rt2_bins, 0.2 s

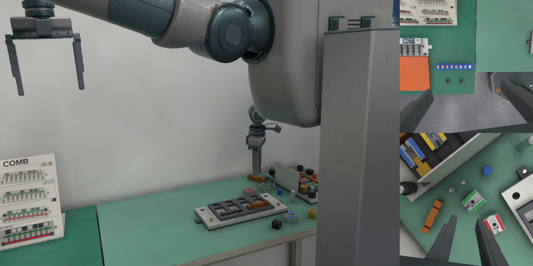R 571 -241 83, 4 0 -100, -63 77 -3, 36. L 400 529 534, 0 0 -100, 0 -100 0, 128. Base. Camera -500 593 608, 86 -45 -25, -48 -88 -5

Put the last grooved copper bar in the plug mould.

0 157 106 117 130 126 97 184 128 128 128 128 128 128 0 128 128 128
